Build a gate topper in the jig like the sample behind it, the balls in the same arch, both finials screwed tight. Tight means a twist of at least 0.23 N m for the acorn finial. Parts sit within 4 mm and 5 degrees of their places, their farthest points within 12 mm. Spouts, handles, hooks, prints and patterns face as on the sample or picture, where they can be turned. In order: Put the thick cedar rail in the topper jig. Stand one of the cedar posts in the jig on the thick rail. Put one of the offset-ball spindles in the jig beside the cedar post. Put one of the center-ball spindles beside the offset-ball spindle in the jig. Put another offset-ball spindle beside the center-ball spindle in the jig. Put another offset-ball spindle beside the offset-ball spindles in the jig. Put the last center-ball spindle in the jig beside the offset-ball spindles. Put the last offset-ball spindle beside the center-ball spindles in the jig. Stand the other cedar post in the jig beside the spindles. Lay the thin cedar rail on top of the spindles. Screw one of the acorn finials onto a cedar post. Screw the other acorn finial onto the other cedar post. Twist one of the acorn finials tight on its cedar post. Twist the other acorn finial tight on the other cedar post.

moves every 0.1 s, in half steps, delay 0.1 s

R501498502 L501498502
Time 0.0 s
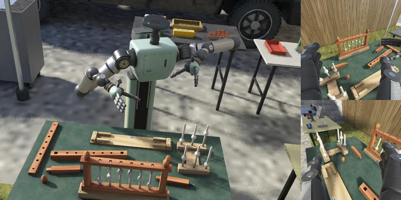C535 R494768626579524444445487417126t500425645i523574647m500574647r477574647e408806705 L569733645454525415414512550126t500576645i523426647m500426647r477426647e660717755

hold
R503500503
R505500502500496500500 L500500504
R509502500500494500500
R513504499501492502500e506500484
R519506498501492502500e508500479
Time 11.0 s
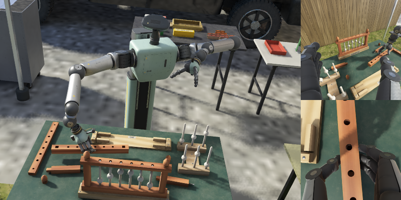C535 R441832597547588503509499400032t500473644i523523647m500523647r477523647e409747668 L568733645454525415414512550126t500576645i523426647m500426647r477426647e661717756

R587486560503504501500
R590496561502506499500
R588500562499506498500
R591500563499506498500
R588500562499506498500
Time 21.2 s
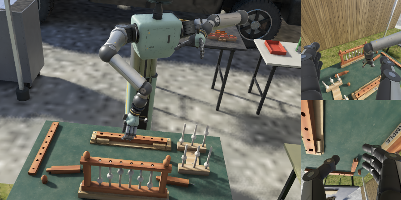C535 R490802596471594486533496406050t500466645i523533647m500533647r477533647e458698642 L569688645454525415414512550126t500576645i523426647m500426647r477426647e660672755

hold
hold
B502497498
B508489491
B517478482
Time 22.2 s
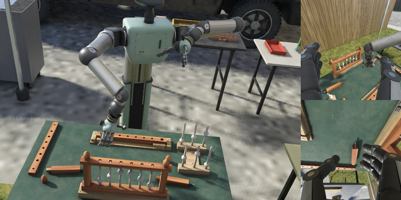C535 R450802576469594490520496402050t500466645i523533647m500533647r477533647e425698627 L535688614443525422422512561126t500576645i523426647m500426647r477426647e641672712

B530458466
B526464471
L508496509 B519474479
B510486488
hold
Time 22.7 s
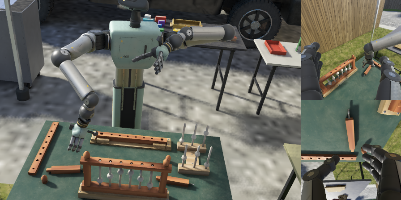C535 R420802567469595493510496401050t500466645i523533647m500533647r477533647e400698619 L508688597436525428428512568126t500576645i523426647m500426647r477426647e624672685

hold
hold
hold
hold
hold
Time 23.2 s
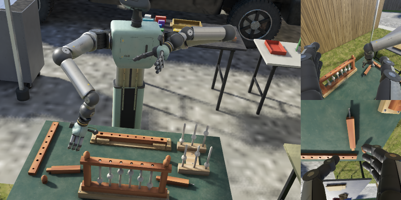C535 R421801568468594493511496401050t500466645i523533647m500533647r477533647e401698619 L510688598436525427428512568126t500576645i523426647m500426647r477426647e624672684

hold
hold
hold
hold
R497514497502498504500t500503500i500497500m500497500r500497500
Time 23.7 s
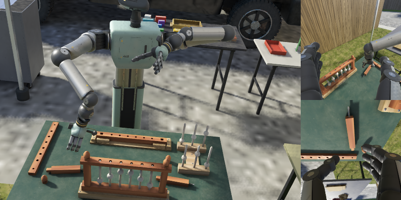C535 R421801568468594493510496401050t500466645i523533647m500533647r477533647e401698619 L509688598436525427428512568126t500576645i523426647m500426647r477426647e624672684

R492536492503498507500t500505499
R492564492503498507500t500501500i500499500m500499500r500499500
R496584495502498505500t500503500i500498500m500498500r500498500
R496594500500498504500t500500501i500499500m500499500r500499500
R498588501499498503500e538558492
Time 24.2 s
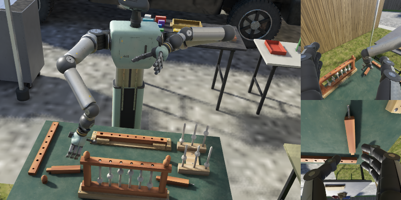C535 R419819565463593495512499401044t500469645i523530647m500530647r477530647e409710616 L509688597436525428428512568126t500576645i523426647m500426647r477426647e624672684

R499566503t500499500
R501542502
R499520503
hold
hold
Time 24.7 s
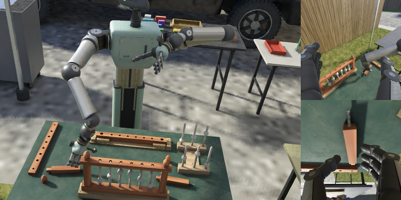C535 R419830565462592494513499401044t500468645i523530647m500530647r477530647e413717616 L509688598436525428428512568126t500576645i523426647m500426647r477426647e624672684

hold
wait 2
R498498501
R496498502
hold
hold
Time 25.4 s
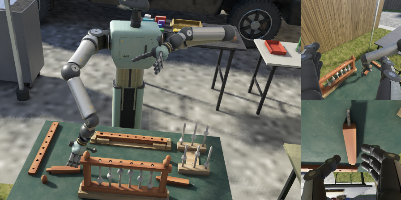C535 R419830565462593494513499401044t500468645i523530647m500530647r477530647e413717616 L509688598436525428428512568126t500576645i523426647m500426647r477426647e624672684

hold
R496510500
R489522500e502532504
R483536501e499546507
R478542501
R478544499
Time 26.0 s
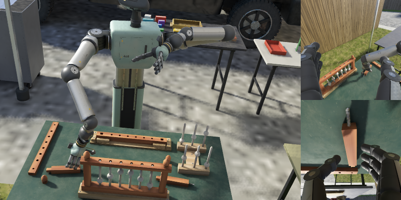C535 R416836565462592495513499401044t500468645i523530647m500530647r477530647e412724617 L509688598436525428428512568126t500576645i523426647m500426647r477426647e624672684

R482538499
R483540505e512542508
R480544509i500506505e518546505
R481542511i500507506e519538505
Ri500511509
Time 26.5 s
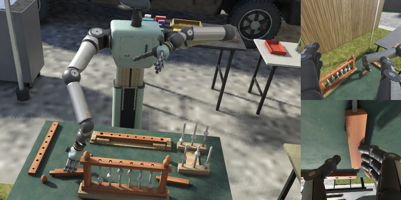C535 R415840562465593491513495401044t500468645i523521640m500530647r477530647e411728618 L510687599436524427428512568126t500576645i523426647m500426647r477426647e624672684

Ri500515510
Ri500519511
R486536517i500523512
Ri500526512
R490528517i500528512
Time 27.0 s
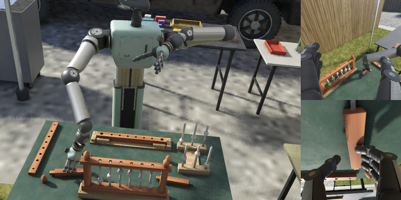C535 R414840562466593491513495401044t500468645i523517639m500530647r477530647e410728619 L510688599436524427428512568126t500576645i523426647m500426647r477426647e624672684

R494514516i500529511
R504494514i500528510
R516468511i500527507 L494500496
R522454506i500524503
R519452505i500499498
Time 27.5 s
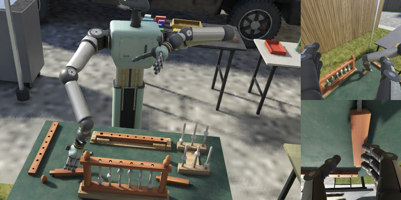C535 R416835564464593494513498401044t500468645i523543651m500530647r477530647e409724618 L509688597436525428428512568126t500576645i523426647m500426647r477426647e624672684

R510468509i500488497
R503484507i500485497
hold
hold
Ri500498499
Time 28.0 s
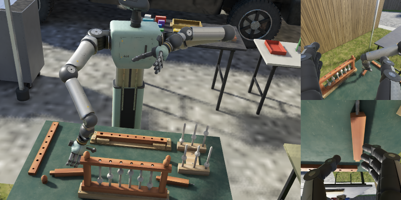C535 R419829565463593494513499401044t500468645i523532647m500530647r477530647e409722617 L509687598436525427428512568126t500576645i523426647m500426647r477426647e624672684

hold
R503500501
R510510498503498503500
R518522492504498505500
R523528488504498505500
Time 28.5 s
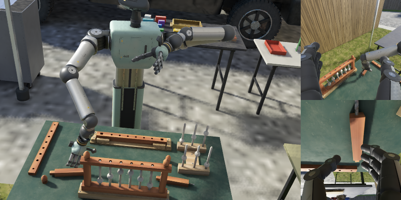C535 R420831564461592496514501401044t500468645i523530647m500530647r477530647e415724616 L509688598436525427428512568126t500576645i523426647m500426647r477426647e624672684

R519522489504498505500
R510512498
R503502501
hold
hold
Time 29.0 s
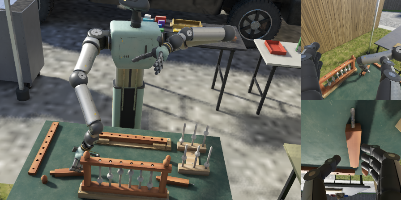C535 R423835562459591497514504401044t500468645i523530647m500530647r477530647e422728616 L510688597436525428428512568126t500576645i523426647m500426647r477426647e624672684

hold
hold
R499500503
hold
hold
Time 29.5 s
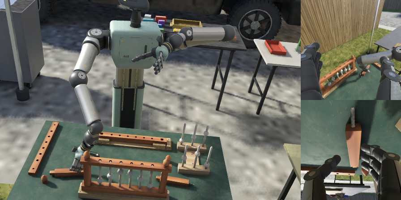C535 R423835562459591497515504401044t500468645i523530647m500530647r477530647e422728616 L509688598436525428428512568126t500576645i523426647m500426647r477426647e624672684

R498500501
R493504494496502495500
R489510490492502492500
R483526490
R481540497497500497500
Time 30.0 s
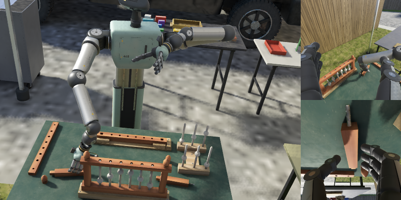C535 R421839560462592495514500401044t500468645i523530647m500530647r477530647e420730617 L509688598436525428428512568126t500576645i523426647m500426647r477426647e624672684

R483538501
R487526501
R496512500
hold
hold
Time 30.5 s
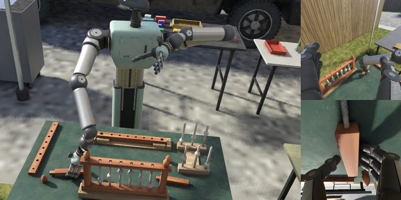C535 R418845559463593494514499401044t500468645i523530647m500530647r477530647e422734618 L509688598436525428428512568126t500576645i523426647m500426647r477426647e624672684

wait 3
Li500495498r500495498
Li500487494r500487494
Li500477487r500477487
hold
Li500485489r500485489
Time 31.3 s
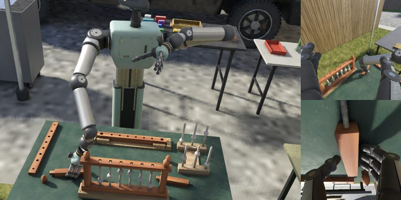C535 R418845559463593494514499401044t500468645i523530647m500530647r477530647e422734618 L509688598436525428428512568126t500576645i523409638m500426647r477409638e624672684

Li500491493r500491493
hold
hold
Rt500502500i500498500m500498500r500498500 L510514509511498504500t500498500m500502500
R499500503t500505500i500495500m500494500r500494500 L523534514526494508500t500495500m500505500
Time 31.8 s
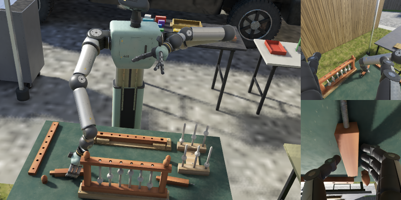C535 R418845559463593494514499401044t500468645i523530647m500530647r477530647e422734618 L509688598436525428428511568126t500576645i523398630m500426647r477398630e624673685

L540558522541488513500t500492500m500508500
Rt500505500i500495500m500494500r500494500 L551574526551482517500t500490500m500510500
R500498504t500505500i500495500m500494500r500494500 L559584529558476518500t500490500m500510500
Rt500505500i500495500m500494500r500494500 L559586529560474517500t500491500m500510500e515516524
Rt500505500i500495500m500494500r500494500 L556584528557470516500t500493500m500511500e511510521
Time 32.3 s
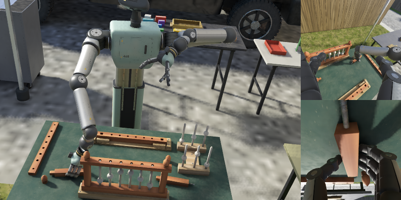C535 R418845559463593494514499401030t500474645i523523647m500522647r477522647e422734618 L522707604442547434419473552106t500563646i523398630m500440647r477398630e629678691

Rt500500499i500495500m500500499r500499500 L556586528557466516500t500494500m500511500
Rt500506498i500498499m500496498r500496498 L556586528556464513500t500494499m500511499
Rt500519493i500492497m500490496r500490496 L558588527555462511500t500493499m500511500
Rt500530487i500487495m500484495r500484494 L558586527552460510500t500492499m500511500
R499494503t500533484i500484494m500482494r500483494 L559588529552456508500t500492500m500511500
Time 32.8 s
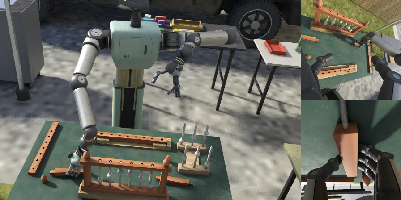C535 R418845559463593494514499401027t500476645i523520646m500520646r477520646e422735618 L539731611454572448415447502080t500554645i523398630m500456647r477398630e632683695

R499476503t500532485e499482494 L556586528548454505500t500491500m500512500e498504490
R499456503t500531485r500482494 L556588528547452503500t500491500m500512500e495500485
R501438513500500496500 L555586526544452500500t500491500m500512500
R507430525501500487500 L556588528543448499500t500491500m500511500
R512440547500502474500 L556586528540446498500t500490500m500505500
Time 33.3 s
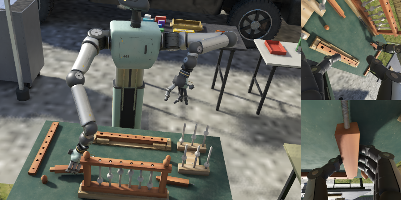C535 R419835561465593494514498401026t500477644i523520646m500520646r477520647e411724617 L555756618470589467430456444051t500542645i523398630m500473647r477398630e631685691

R516454567498504461500 L555586526539446494500t500489500m500504500
R521462578500504454500 L556588528537444490500t500488500e486504458
R521466578500504454500e384478564 L556588528534444487500t500488500e485504456
R523468577501504454500 L555586526531444486500t500496499i500499499m500507498r500499499
R525468576501504454500 L552582525528446485500t500489496i500502501m500520493r500502501
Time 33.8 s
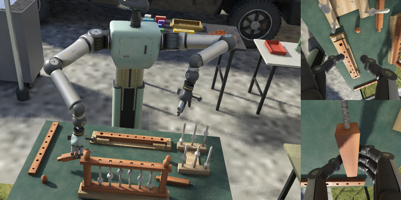C535 R425825579500600493509493401026t500477644i523520646m500520646r477520647e378716633 L571780626489599489468486406030t500527645i523398630m500479647r477398630e629689682

R525470576501504454500 L541564519520458487500t500497500i500499499m500499500r500499499
R523470577502504455500 L528542514510472489500t500497500m500499501
R524470579503504453500 L515520509506486493500t500500501i500497498m500489503r500497498
R524470579503502453500 Lt500500501i500496496r500496496
R524470579503502453500 Li500498498r500498498
